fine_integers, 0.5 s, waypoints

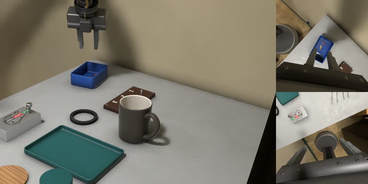R 457 7 1039, 0 0 -100, 0 -100 0, 110. L 487 454 936, -22 25 -94, 75 66 0, 34. Camera 1312 -253 1304, -59 68 -44, 73 68 6
45679,661,103913,31403,9,-9,11000,48722,45392,93565,-11608,-25707,-2031,3446

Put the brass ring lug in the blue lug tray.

45685,607,103906,31409,5,-6,11000,48689,45347,93883,-11594,-25687,-2034,4043
